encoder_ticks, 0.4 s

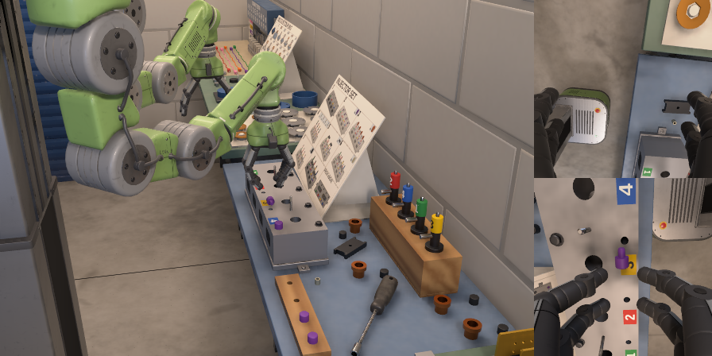R joints -49 5 59 47 124 143 -6, 394 168 137, 0 1 -100, -100 1 0, 29, tips 19 -23 146, 18 23 146, -18 23 147, -18 -22 146. L joints 60 -12 85 43 111 158 -124, 295 570 200, 0 0 -100, 100 9 0, 126, tips 18 74 147, 18 -74 147, -18 -74 147, -18 74 147. Torso joints 739. Base. Camera 185 -1029 682, 16 90 -41, 98 -18 -2
1488,2100,2723,2580,3462,3673,1977,29,19,-23,146,18,23,146,-18,23,147,-18,-22,146,2732,1917,3018,2538,3311,3851,634,126,18,74,147,18,-74,147,-18,-74,147,-18,74,147,739,0,0,2048

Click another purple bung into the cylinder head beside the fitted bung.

1488,2106,2677,2598,3492,3630,2001,30,19,-23,146,18,23,146,-18,23,146,-18,-23,146,2732,1917,3017,2538,3311,3851,634,126,18,74,147,18,-74,147,-18,-74,147,-18,74,147,739,0,0,2048
